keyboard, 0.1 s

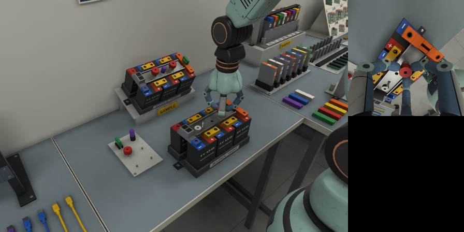R 140 458 599, 1 100 1, 73 0 -68, 25, tips 0 -22 132, 18 9 133, -16 10 132. Base. Camera 584, -1 62 79, 100 1 0

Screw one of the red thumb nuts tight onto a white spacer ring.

> q11 z2
